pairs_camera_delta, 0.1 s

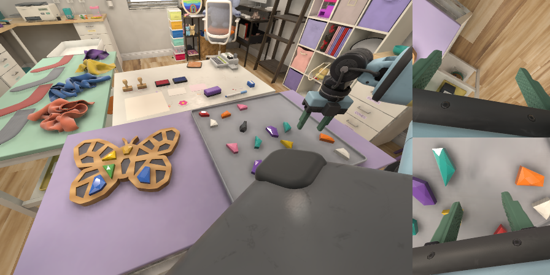R 367 -40 543, -1 70 72, 99 9 -7, 58. L -433 179 31, 0 70 72, -73 49 -47, 110. Base. Head -43 46. Camera 432, 0 -70 -72

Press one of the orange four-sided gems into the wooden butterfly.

R: position x=+54 y=+8 z=-2 rotation rx=+0.0 ry=+1.4 rz=+1.4 | L: position x=+0 y=+0 z=+0 rotation rx=+0.0 ry=+0.0 rz=+0.1 | base forward=+0 left=+0 turn_left=+0.0 | head pan=+0.1 tilt=+0.0
